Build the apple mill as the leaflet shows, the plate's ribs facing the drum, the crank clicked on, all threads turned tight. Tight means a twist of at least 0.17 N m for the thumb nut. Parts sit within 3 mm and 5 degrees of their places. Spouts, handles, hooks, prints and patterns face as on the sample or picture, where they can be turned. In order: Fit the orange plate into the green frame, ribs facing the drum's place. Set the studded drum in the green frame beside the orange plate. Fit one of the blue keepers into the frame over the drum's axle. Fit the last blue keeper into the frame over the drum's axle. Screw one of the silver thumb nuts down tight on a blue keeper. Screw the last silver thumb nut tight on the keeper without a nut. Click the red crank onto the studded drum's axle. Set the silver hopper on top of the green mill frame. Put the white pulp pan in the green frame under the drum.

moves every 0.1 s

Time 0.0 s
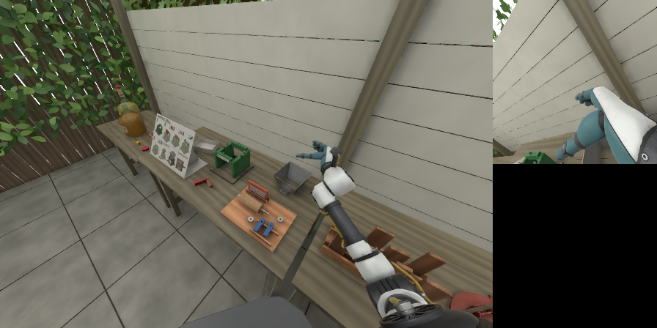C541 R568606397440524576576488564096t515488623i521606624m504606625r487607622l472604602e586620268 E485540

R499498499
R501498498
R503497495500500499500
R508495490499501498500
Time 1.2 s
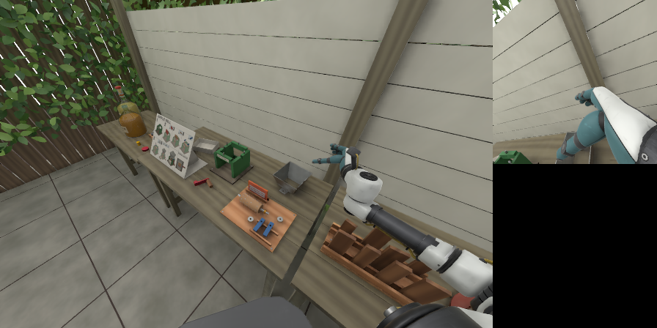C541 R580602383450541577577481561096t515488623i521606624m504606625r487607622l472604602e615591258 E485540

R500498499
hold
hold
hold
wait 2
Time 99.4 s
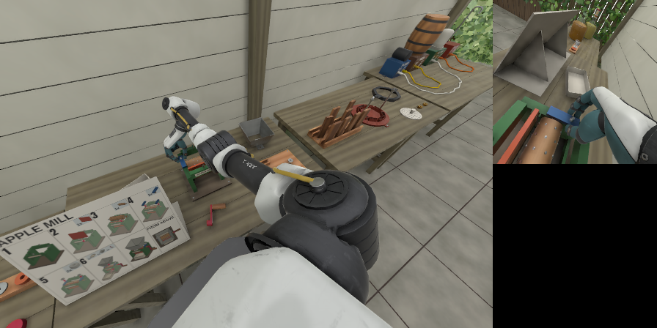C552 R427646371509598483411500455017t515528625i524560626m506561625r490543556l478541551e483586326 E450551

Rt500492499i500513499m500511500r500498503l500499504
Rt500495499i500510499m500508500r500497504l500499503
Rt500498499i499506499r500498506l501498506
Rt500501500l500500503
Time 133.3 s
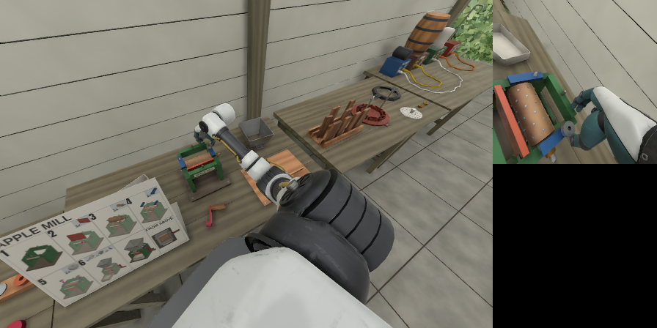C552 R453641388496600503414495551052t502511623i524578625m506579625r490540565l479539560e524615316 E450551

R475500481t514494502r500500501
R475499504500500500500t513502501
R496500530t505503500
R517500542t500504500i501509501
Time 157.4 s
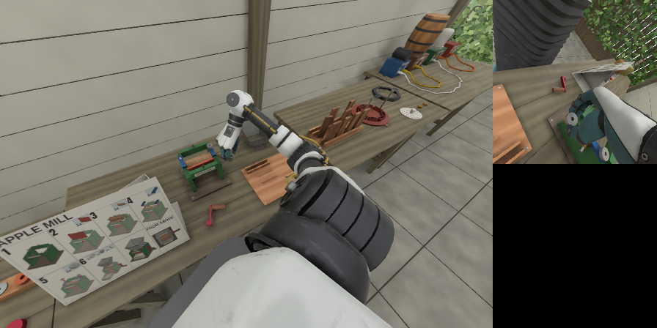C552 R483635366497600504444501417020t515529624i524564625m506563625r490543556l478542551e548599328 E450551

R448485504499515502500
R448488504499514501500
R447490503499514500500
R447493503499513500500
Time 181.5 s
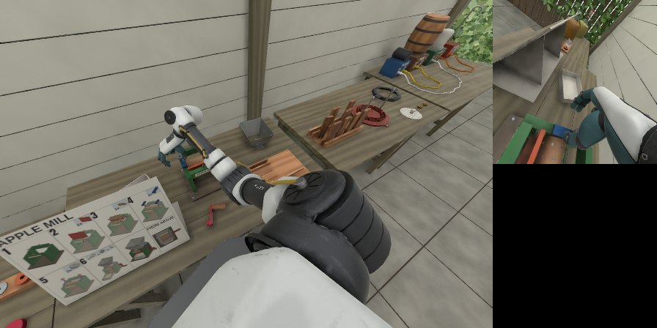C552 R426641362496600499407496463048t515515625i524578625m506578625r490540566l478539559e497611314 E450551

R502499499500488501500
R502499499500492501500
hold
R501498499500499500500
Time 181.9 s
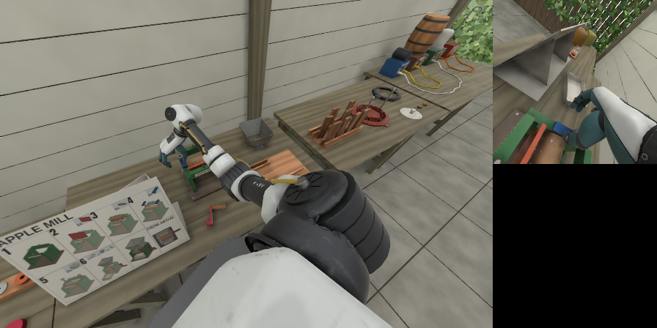C552 R427641362495600498413495451048t515515625i524578625m506578625r490540566l478539559e496609316 E450551

hold
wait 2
R500499498
R498500497500500499500
R489500492
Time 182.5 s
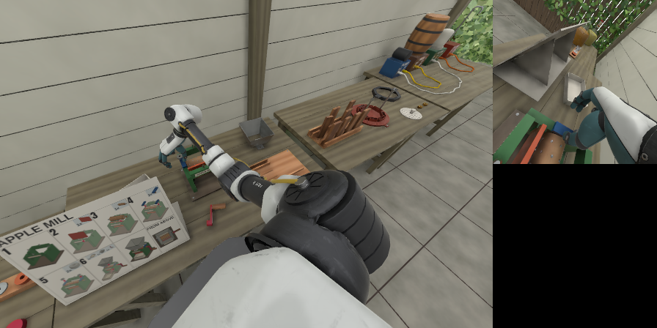C552 R426642362496600498413495451048t515515625i524578625m506578625r490540566l478539559e495608316 E450551

R479499490
R478498499
R482498515500500500500
R486498524
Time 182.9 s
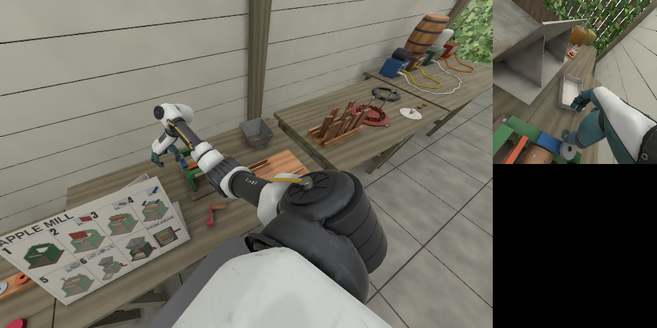C552 R418642364496600497413495451044t520519625i524578625m506578625r490540566l478539559e487603317 E450551

R487498527
R499499525t494494500
R514498519
R521498504t499499500
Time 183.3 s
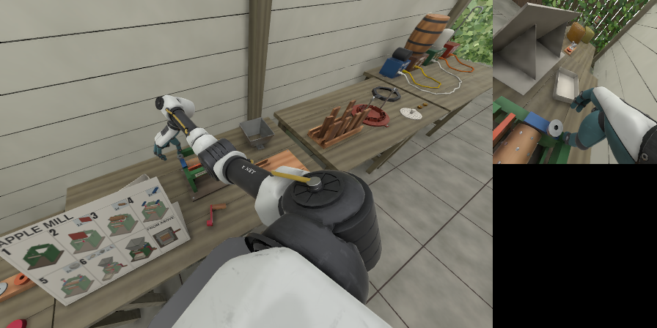C552 R419642373496600497413495451047t514516625i524578625m506578625r490540566l478539559e483591322 E450551

R519497486t501501500
R518499474t501498500
R516499469
R508499469t508504500
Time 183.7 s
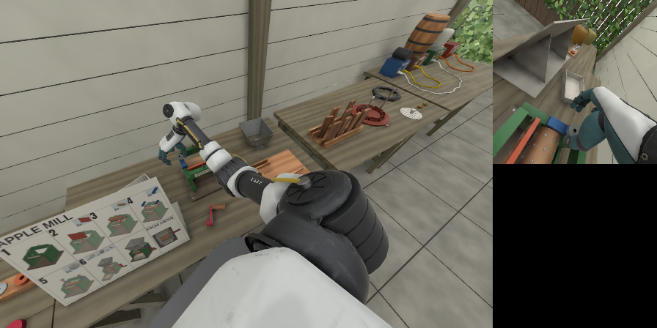C552 R425641365496600498413495451053t511510624i524578625m506578625r490540566l478539559e493605317 E450551

R490498475t506506500
R479498489t502502500
R479499507t499501500
R484499521
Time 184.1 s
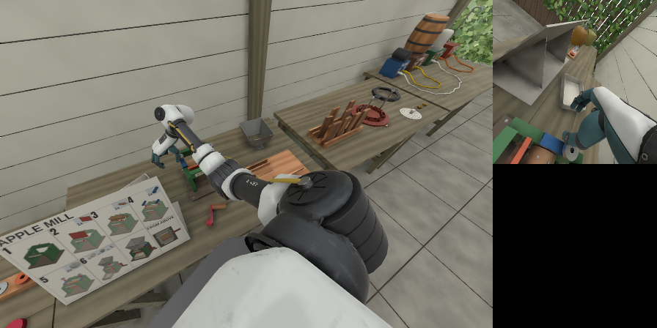C552 R419642363496600497413495451046t518517624i524578625m506578625r490540566l478539559e489605316 E450551

R487498526t499500500
R491498526t495496500
R505499521t495494500
R518498514t499498500
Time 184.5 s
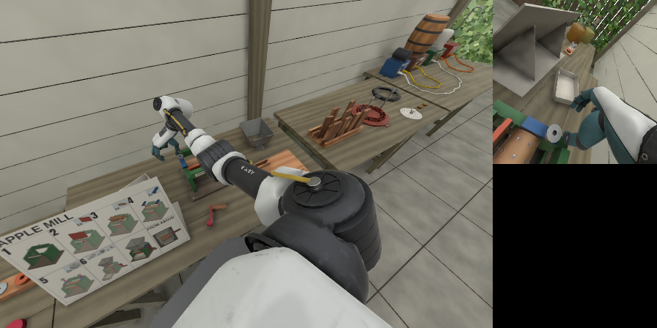C552 R418642372496600497413495451048t514515624i524578625m506578625r490540566l478539559e482591322 E450551

R522498497
R518497480
R516499471
R514499470
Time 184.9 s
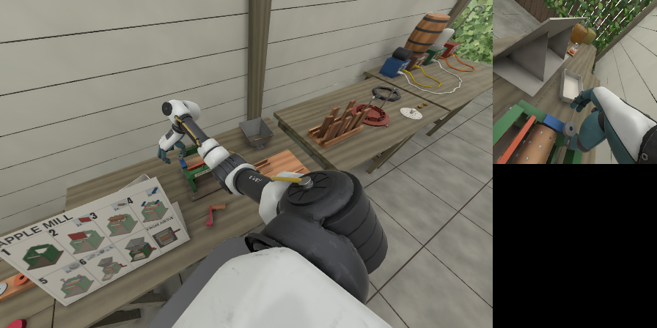C552 R425641366496600498413495451053t511510624i524578625m506578625r490540566l478539559e491603319 E450551

R501499471t508506501
R485498479t504505500
R478498496t501502500
R481499514t499500500
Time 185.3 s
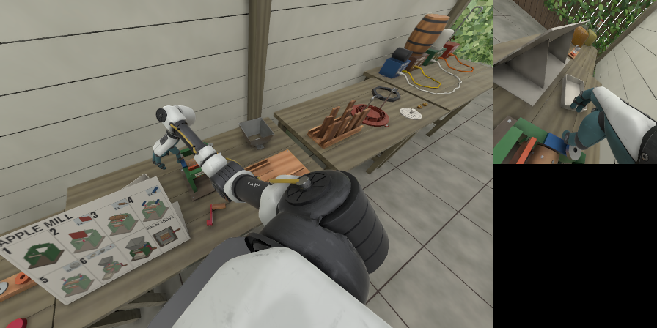C552 R421642360496600497413495451047t516516624i524578625m506578625r490540566l478539559e490606315 E450551

R485499524
R486498526
R496499524t494494500
R511498520
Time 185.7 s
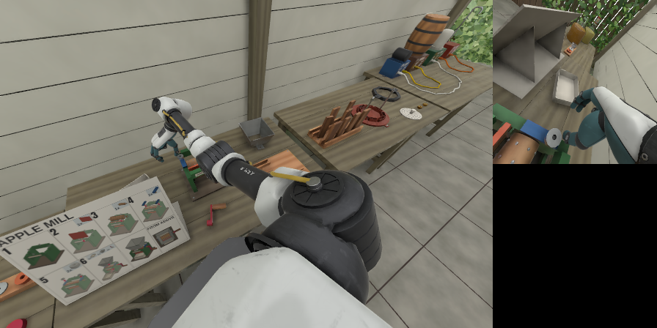C552 R416642371496600497413495451048t515515624i524578625m506578625r490540566l478539559e482592321 E450551

R521498507t499499500
R520497489
R518498476t501499500
R516499471
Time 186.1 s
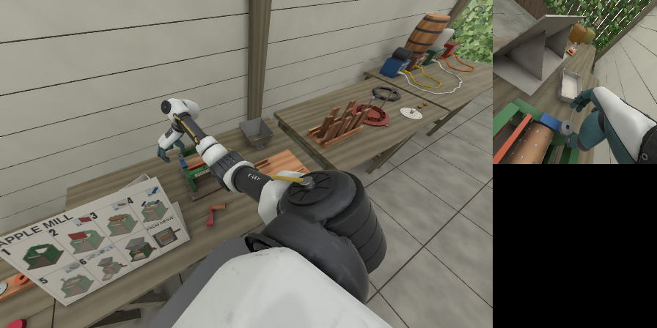C552 R424641368496600498413495451053t509510624i524578625m506578625r490540566l478539559e490601320 E450551

R510499469t507503500
R494498473t507506500
R481498485t502503500
R479499504t500501500
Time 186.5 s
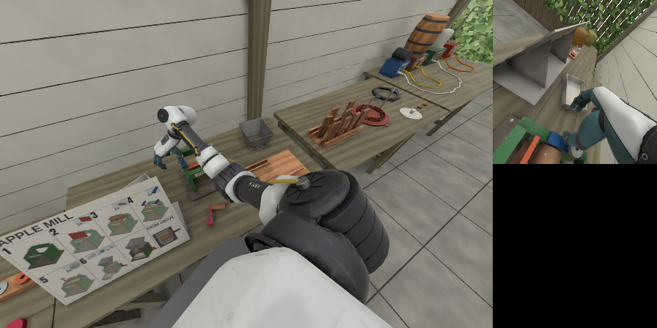C552 R421641360496600497413495451047t516516624i524578625m506578625r490540566l478539559e491607315 E450551

R483499518
R486498525
R488498526t495497500
R502499523t495494501
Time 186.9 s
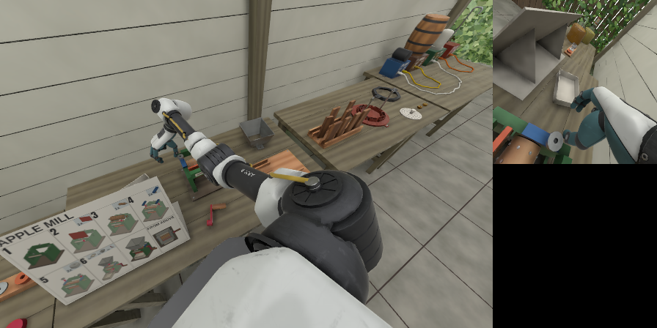C552 R415642370496600497413495451047t515516624i524578625m506578625r490540566l478539559e482594321 E450551

R516498516t498497500
R522498500t500499500
R519497483
R517499472
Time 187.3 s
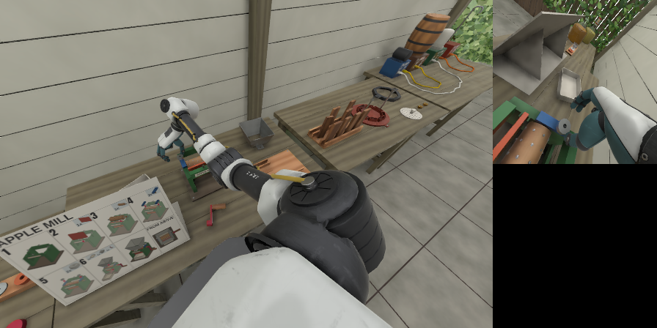C552 R423641369496600498413495451051t510512624i524578625m506578625r490540566l478539559e488598321 E450551

R515499470
R504499471t507506501
R487499477t505506500
R478498492t501502500
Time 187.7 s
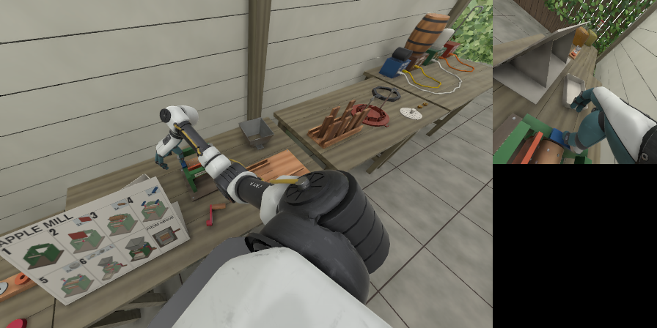C552 R422642360496600498413495451047t516516624i524578625m506578625r490540566l478539559e492608315 E450551

R480499510
R485498522
R487498526
R492498526t493496500
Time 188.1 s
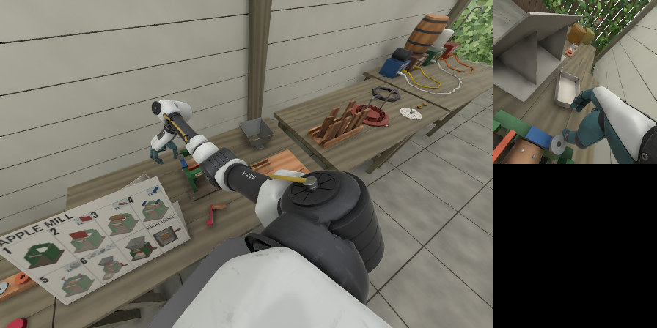C552 R416642369496600497413495451045t517518624i524578625m506578625r490540566l478539559e484597320 E450551

R508499521t495495500
R519498511t498498500
R521498493t500499500
R520497481t501500500
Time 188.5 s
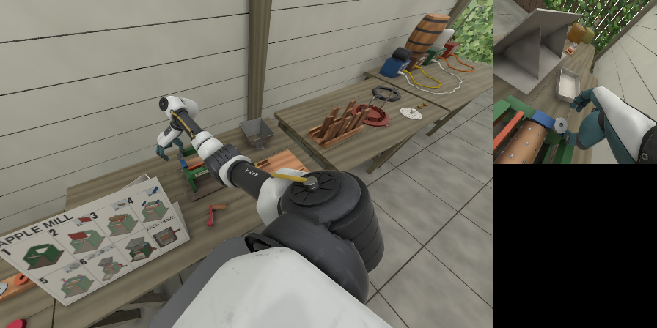C552 R422642371496600498413495451047t512516624i524578625m506578625r490540566l478539559e487596322 E450551

R522498489501500497500t501498500
R523498501502500495500t507499501
R515497505t505501501
Rt501501500
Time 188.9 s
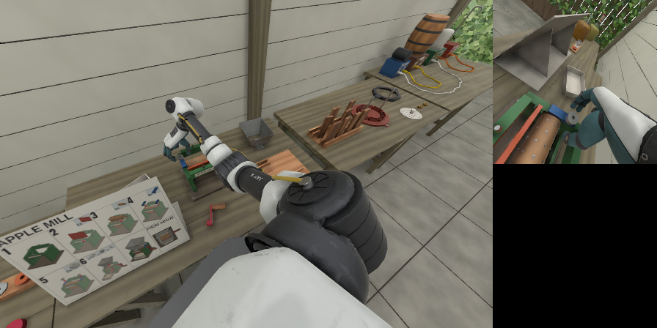C552 R429641371500600500413500451048t516515625i524578625m506578625r490540566l478539559e493602321 E450551

R500499499500500499500
hold
Rt500501500i500499500m500499500
Rt500505500i500498500m500497500
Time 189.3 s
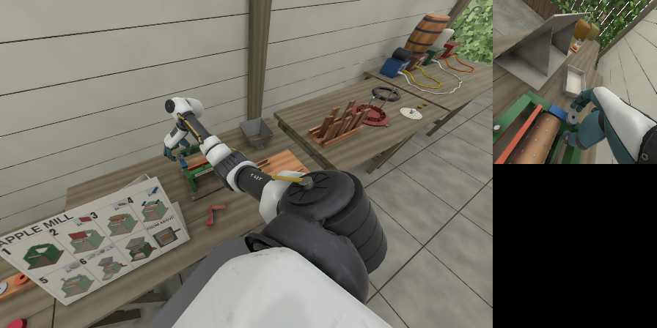C552 R429641371501600500413500451047t515516624i524577625m506578625r490540566l478539559e492602321 E450551

R500500499t501518497i499491499m500491498r500500498l500500498
R500501499t500504500i500495500m500495500r499500500l501500500
Rt499503500i500495500m500496500r500500501
Rt499499501i500497500m500497501r500500501l500500501
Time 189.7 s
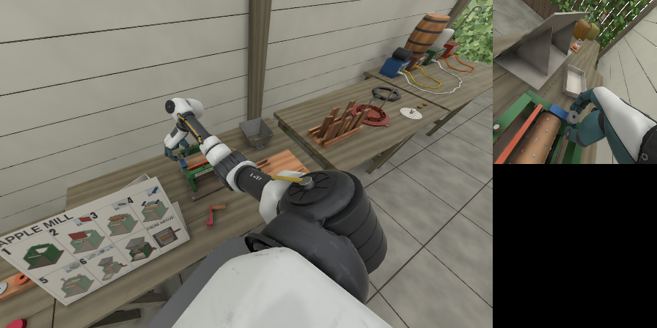C552 R429642371501600500413500451032t515524624i524571625m506571625r490540566l479539559e492602321 E450551

Ri500496500m500496500
Rt500503500i500501500m500495500
Rt500503500i500501500m500501500
Rt500503500m500501500
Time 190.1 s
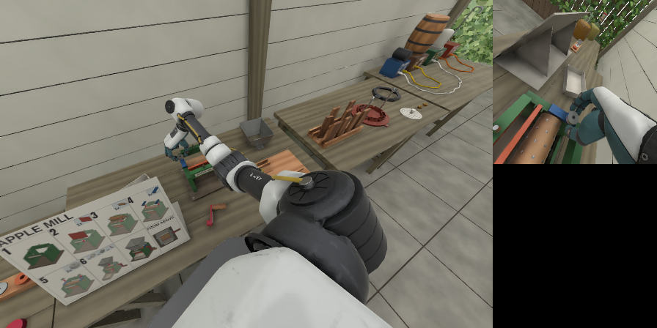C552 R429642371500600500413500451028t515527624i524571625m506569626r490540566l478539559e492602321 E450551

Rt500503500
Rt500503500
Rt500503500
Rt500503500
Rt500507498i499496499m500495498r500500499
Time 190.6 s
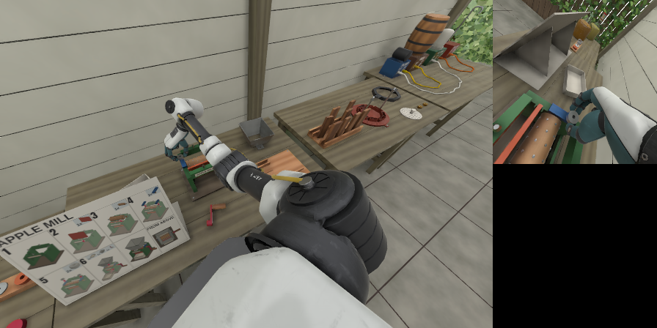C552 R429642371501600500413500451024t515532624i524571625m506571625r490540566l478539559e492602321 E450551

Rt502522492i499488497m499487496r500500497l501500498
Rt503528488i498484496m499484494
Rt503527488r500500497l501501497
Rt503529487i498484496m500484494r500500497
R500497498500505501500t504529486i498484495r500500497l501500498
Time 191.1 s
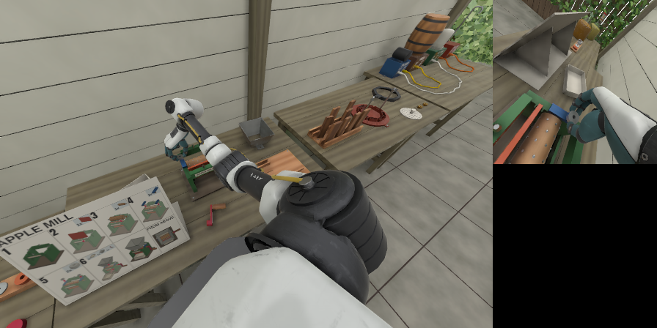C552 R429642371500600500413500451019t515534623i524568625m506568625r490540562l479540556e492602321 E450551

R500498498500514501500t504530486i498483495m500483494r500500497l500500498
R501498498500519500500t504531485m500483493r500500497l500500498
R501498498501521500500t506535482i497482494m499481492l500500498
R500498498501522500500t509538479i497480493m499478490r500501497l500501498
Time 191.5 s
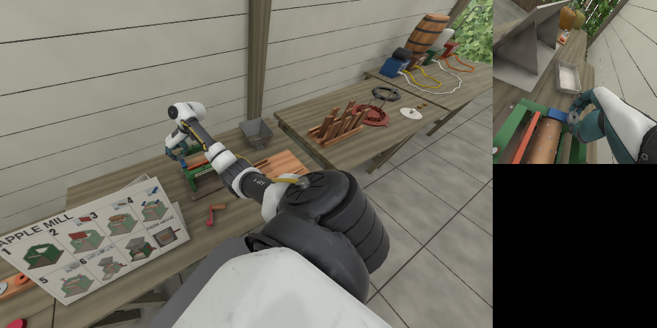C552 R429642371500600500404500472018t511534623i524567625m507569625r490540559l479540554e497608317 E450551

R500498498500521500500l500501498
R500498499500516500500l500501498
Rr500501499
hold
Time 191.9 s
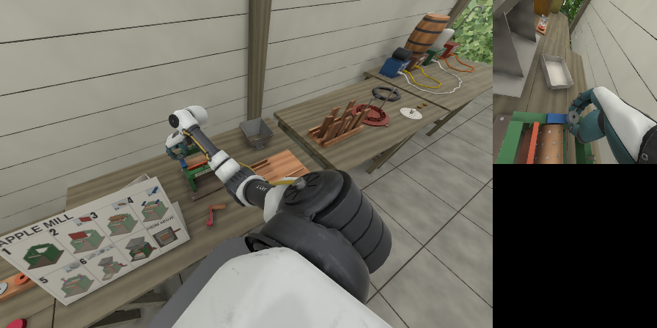C552 R429642371499600500400499494018t513534623i525567625m507568625r490541557l478541551e500612314 E450551

hold
R500498498500509499500t510538479r499501499l500501499
R500498498500517499500
R500498497500521500500
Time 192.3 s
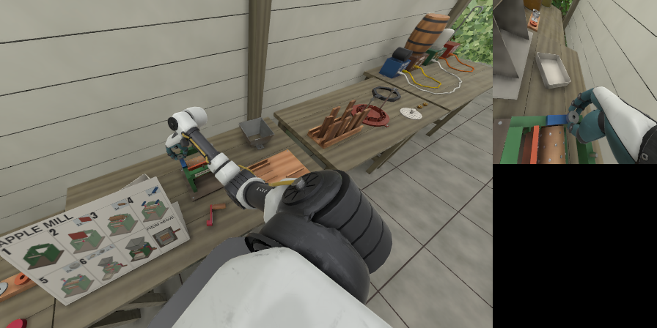C552 R429642370500600500400500505018t514534623i525567625m507568625r490542556l478542551e500614311 E450551

R500498497501521500500
R500498497501521500500
R500498497500519500500
R500498498500513500500t511538478r500501500
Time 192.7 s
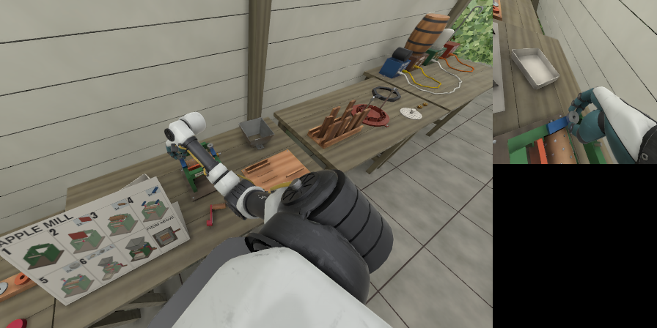C552 R429642370500600500405500531018t512535623i525566625m507568625r490542556l478542550e500618305 E450551

hold
hold
R500498498500509499500t513538478i495480493
R500498498500518499500
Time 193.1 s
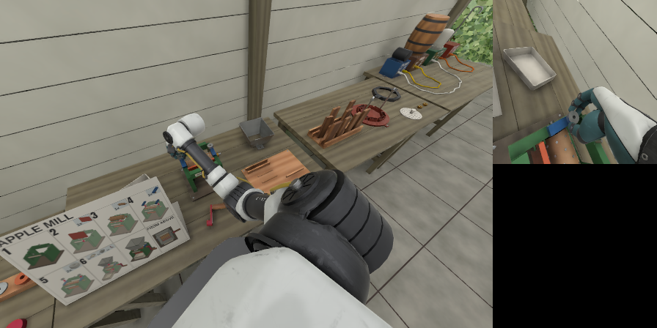C552 R429642370500600500409500542018t512535623i525566625m507569625r490543556l478542550e499619303 E450551

R499498497500523500500
R499498497501524500500t514539477m498477489
R500498498501524500500
R500498498500521499500
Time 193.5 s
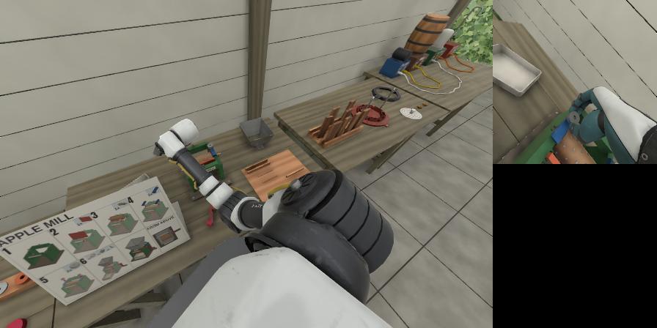C552 R429642369499600500427499569018t510535623i524566625m506569625r490543556l478542550e495621296 E450551

R500497499500514499500t518539477
hold
hold
hold
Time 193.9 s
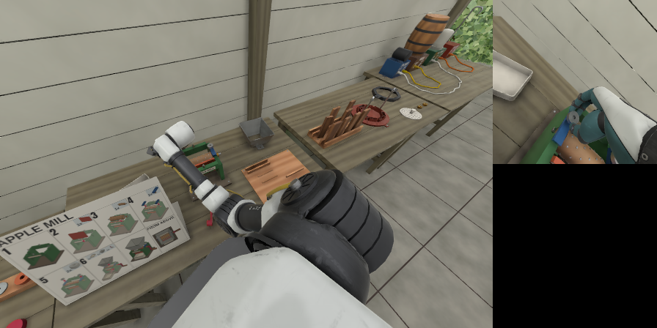C552 R429642369500600500436500577017t509535623i524567625m505568625r490543556l478542550e493621294 E450551

Rt519539477i496479491m500479490
hold
hold
R500497498
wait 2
Rt512521492i498489497m501489496
Rt501500500i500499500m500499500
Rt500498500i500502500m500502500
R500497498t500496500i500504500m499503500
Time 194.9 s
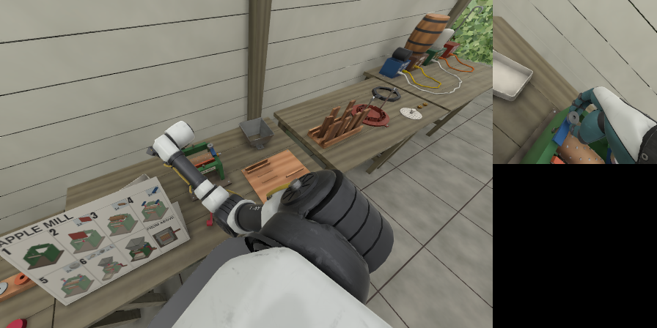C552 R429642369500600500436500577021t508533623i524568625m505570625r490543556l478542550e493621294 E450551

Rt503486500i500511500m500509499r500499502l500499501
Rt505483501i500511501m501510500r500497503l501498505
Rt505489501i500505500m502506500r500499505l500498504
Ri500498500m501498500r500499503l501498506
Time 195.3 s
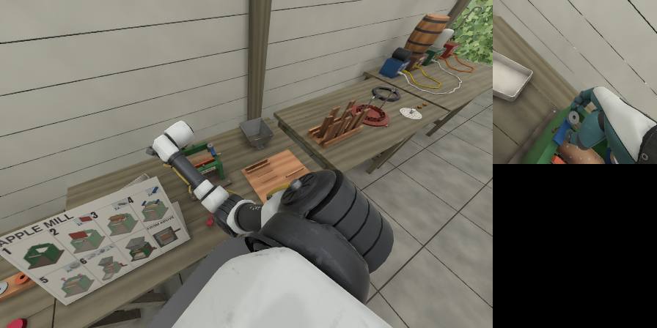C552 R429642369500600500436500577046t513518624i524579626m505579625r490541559l478540554e492620294 E450551

R500497499i500496500m501496500r500500502l500500503
R500493498t501501500r500501504l500501503
R500488498r500501504l501500502
R500483498l501499502
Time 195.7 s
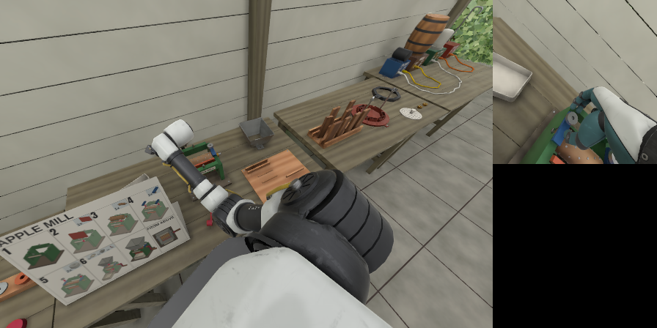C552 R428640369500600500436500577042t514518624i524575625m506575625r490542564l478540558e492620294 E450551

R500483499r500500501
R500486499r500499501
R500491499
Rr500499501
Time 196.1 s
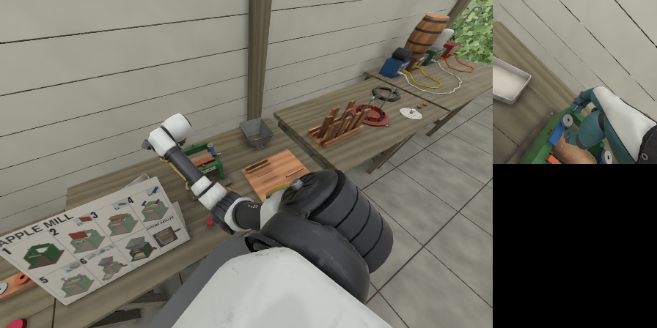C552 R428635369500600500436500577042t515518624i524575625m506575625r490541565l479539559e490619296 E450551

hold
R501498498
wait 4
R500499499
hold
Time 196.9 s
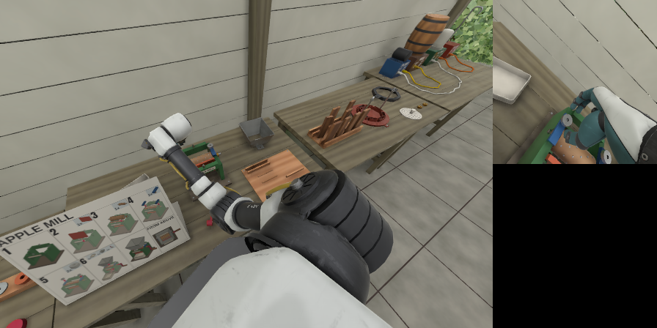C552 R429634369500600500436500577042t515518624i524575625m506575625r490540566l479539559e490619296 E450551

R500499499
hold
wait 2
R505495499500501500500
R510492499500503500500
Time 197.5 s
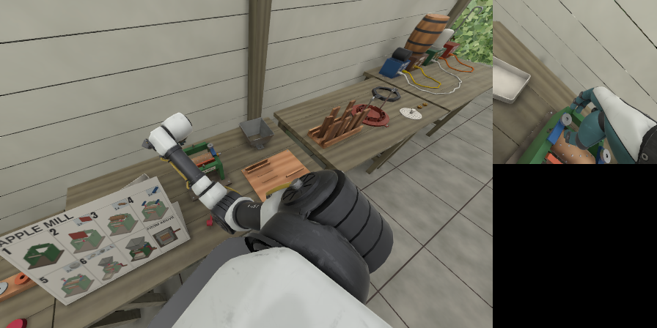C552 R430634369500600500437500578042t515518624i524575625m506575625r490540566l479539559e491619296 E450551

R517488499500504500500
R523485498499505500500
R527483498499506500500
R526484498499506500500
